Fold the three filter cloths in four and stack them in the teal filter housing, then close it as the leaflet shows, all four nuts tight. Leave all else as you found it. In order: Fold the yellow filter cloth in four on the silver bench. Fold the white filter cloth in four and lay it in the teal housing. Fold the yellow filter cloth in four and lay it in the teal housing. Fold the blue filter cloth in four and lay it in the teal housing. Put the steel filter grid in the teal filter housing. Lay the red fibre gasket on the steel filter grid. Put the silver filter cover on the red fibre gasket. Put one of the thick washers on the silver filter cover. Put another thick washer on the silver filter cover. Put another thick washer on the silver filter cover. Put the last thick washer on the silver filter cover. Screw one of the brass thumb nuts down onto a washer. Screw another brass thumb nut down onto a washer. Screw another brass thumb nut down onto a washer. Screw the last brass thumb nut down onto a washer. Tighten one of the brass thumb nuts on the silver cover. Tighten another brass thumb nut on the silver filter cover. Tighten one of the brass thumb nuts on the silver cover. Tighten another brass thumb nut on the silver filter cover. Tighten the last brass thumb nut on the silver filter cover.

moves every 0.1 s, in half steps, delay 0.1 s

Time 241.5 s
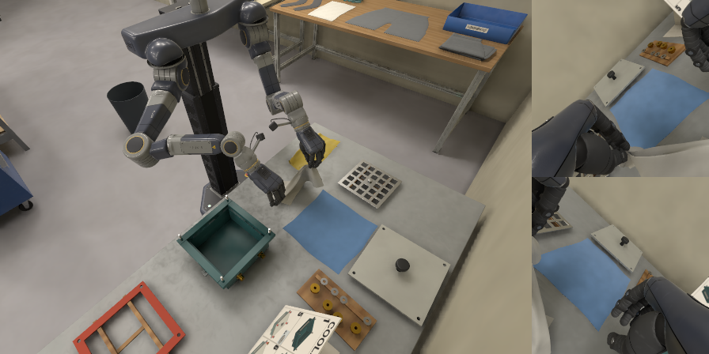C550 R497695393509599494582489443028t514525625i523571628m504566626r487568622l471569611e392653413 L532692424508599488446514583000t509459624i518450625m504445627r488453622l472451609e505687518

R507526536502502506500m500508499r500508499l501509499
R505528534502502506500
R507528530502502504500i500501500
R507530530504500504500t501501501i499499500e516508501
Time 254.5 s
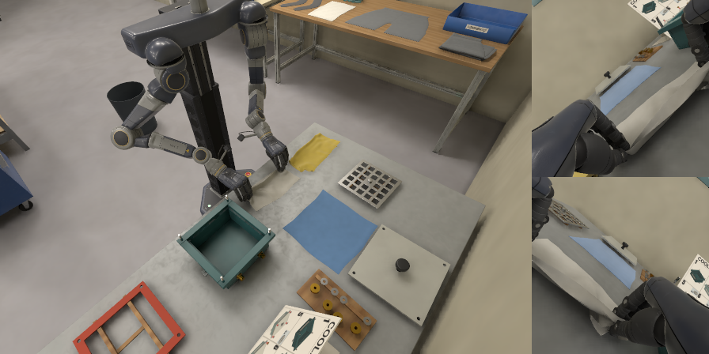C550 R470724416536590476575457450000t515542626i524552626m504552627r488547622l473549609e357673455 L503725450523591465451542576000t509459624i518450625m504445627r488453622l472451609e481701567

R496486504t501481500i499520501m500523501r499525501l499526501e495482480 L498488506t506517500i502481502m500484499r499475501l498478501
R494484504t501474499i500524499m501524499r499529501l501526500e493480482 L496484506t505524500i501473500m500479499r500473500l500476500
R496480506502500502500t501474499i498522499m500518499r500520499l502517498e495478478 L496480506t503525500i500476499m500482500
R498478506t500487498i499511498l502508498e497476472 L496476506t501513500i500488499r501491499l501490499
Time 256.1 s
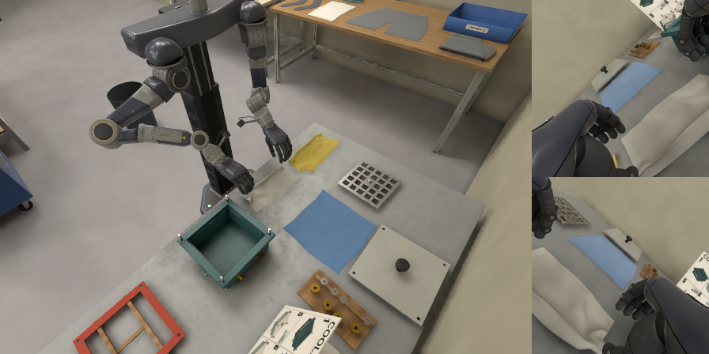C550 R468709416522596485580473446047t515516624i521578625m504578626r488578622l473580609e360647429 L502709453514596477447527581048t515484624i521422626m504422626r487422622l473420609e485701556

hold
Re496512508
Re489536526
Re486558545
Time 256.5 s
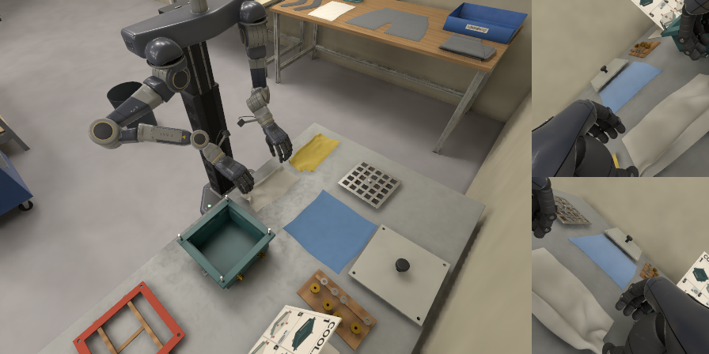C550 R468709417521597485580474446047t515516624i521578625m504578626r488578622l473580609e360648429 L502709453514596478447526581048t515484624i521422626m504422626r487422622l473420609e485701556

Re488562551
R500498504500500500500e492560552
Re498560554
Re502560556
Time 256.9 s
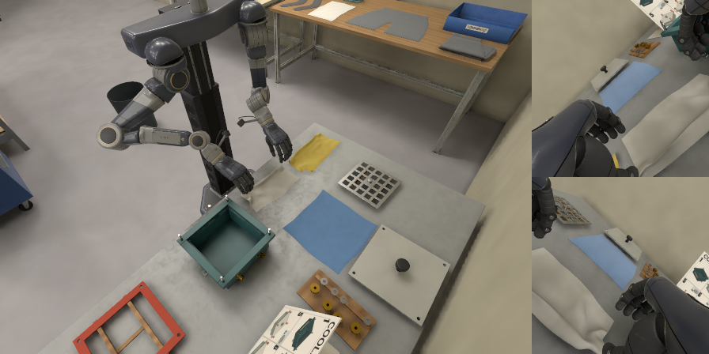C550 R468709417521597485580474446047t515516624i521578625m504578626r488578622l473580609e357660440 L502709453514596478447526581048t515484624i521422626m504422626r487422622l473420609e485701556

Re508560558
R500496502500498500500t500496501i500504501m500504500r500504500l500504500e507536534 L504494506502500500500t500504500i500496500m500496500r500495500l500496500
R502492502502492502500 L513488514502500502500
R506488500502486504500i500503500 L523480523502500502500
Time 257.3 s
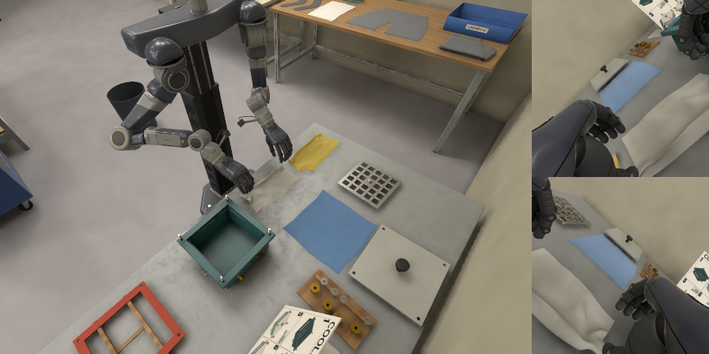C550 R468709417522597486580474446047t515516624i521578625m504578626r488578622l473580609e358672450 L502709453514597478447526581048t515485624i521422626m504422626r487422622l473420609e485701556

R512484500502480506500t500499500 L531472531502500502500r500499500
R514482501502474508500 L538468539504498502500
R516482503502472508500 L544464544504498502500
R516482503502470508500 L548464546504500502500
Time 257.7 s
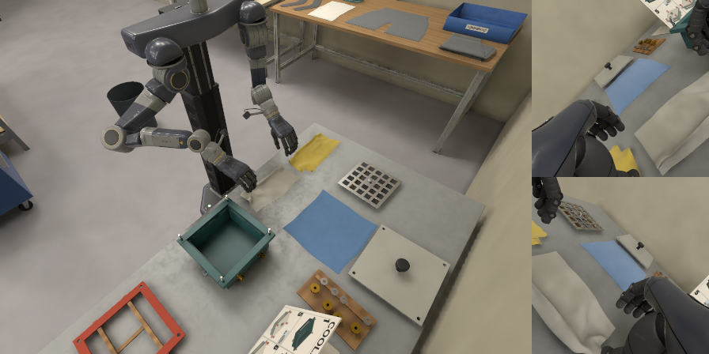C550 R470706416519598490587478456055t515512625i521582625m504582626r488582622l473584609e359661438 L508704458513597480447524581055t515488624i521418626m504418626r487417622l473416609e485701557

R516482503502470508500e522424439 L548464548504500504500
R518486503502470506500e528428447 L548466546
R518488505502468506500e532434453 L548468546504498502500
R516490507502468506500e534444461 L548472546504498502500
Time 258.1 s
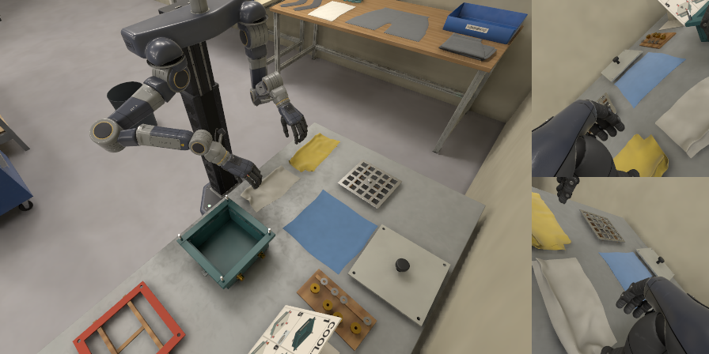C550 R473703417515599496596485477055t515512625i521582625m504582626r488582622l473584609e364645425 L518697468511598483446520582055t515488624i521418626m504418626r487417622l473416609e484701556

R518494507502470506500e533462469 L546472546
R518498509500470506500e533480475 L546474546502500502500
R518498511500468504500e533500481 L546476546502498502500
R520500511500466504500e537508481 L548478544502498502500
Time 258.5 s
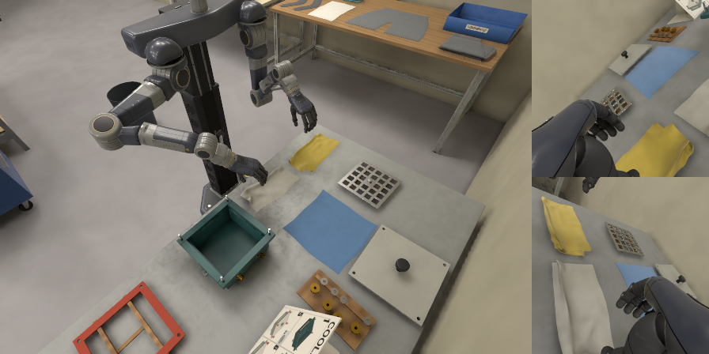C550 R477701418511599500599489500055t515512625i521582625m504582626r488582622l473584609e371636417 L529691477510598485445518582055t515488624i521418626m504418626r487417622l473416609e486701553

R523504513498466506500e541514480 L548478544502498502500
R523506515498466506500e543518482 L548478544502498500500
R523506517498466504500e545518484 L546480544502498500500
R523508517498466504500e547516484 L546482544502498502500
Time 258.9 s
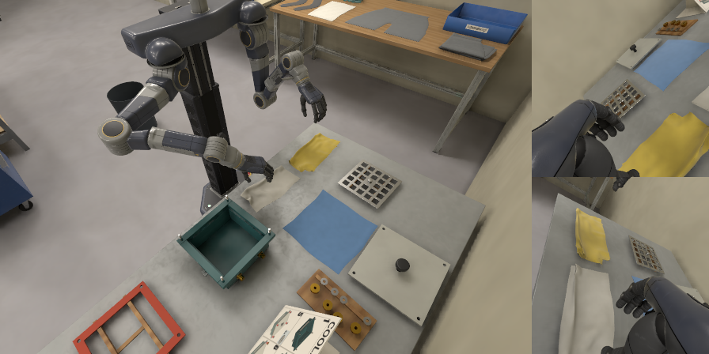C550 R482702420506600502596494529055t515512625i521582625m504582626r488582622l473584609e379638413 L540685488509599487444516581055t515488624i521418626m504418626r487417622l473416609e491700549

R523512517496466504500e553512484 L546482544502498502500
R521514515496468504500 L546484544502498500500
R521516515498470504500 L546488544
R519518513498472504500 L544490546500498500500
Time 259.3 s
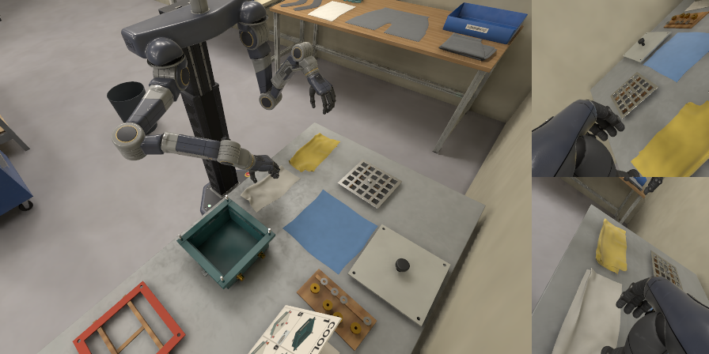C550 R487705423502600501585498552055t515512625i521582625m504582626r488582622l473584609e390641410 L551682497508599488442514580055t515488624i521418626m504418626r487417622l473416609e498699545

R514522511498476502500 L544494546
R510534510500480500500 L542498544
R508554510500484500500e532528503 L536498543
R506562506498488500500 L529498535
